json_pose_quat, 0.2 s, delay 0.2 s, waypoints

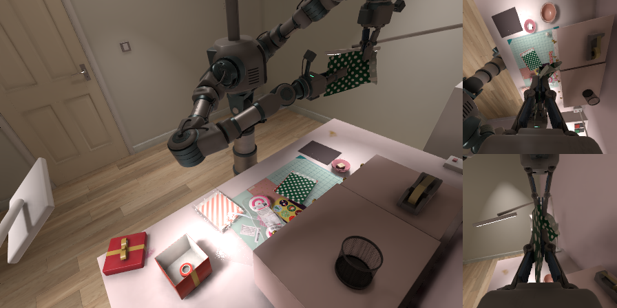R 449 -149 552, 61 78 14, 79 -62 0, 2. L 504 -86 592, 0 0 -100, 78 -63 0, 2. Base. Camera 529 -957 817, -44 67 -60, 87 49 -9
{"right": {"position": [0.449, -0.149, 0.552], "rotation": [0.331, -0.590, -0.286, -0.678], "gripper": 0.002}, "left": {"position": [0.504, -0.086, 0.592], "rotation": [0.001, -0.902, -0.433, 0.000], "gripper": 0.002}, "base": [0.000, 0.000, 0.000]}

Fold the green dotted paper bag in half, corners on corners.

{"right": {"position": [0.450, -0.150, 0.552], "rotation": [0.329, -0.593, -0.288, -0.676], "gripper": 0.000}, "left": {"gripper": 0.000}}
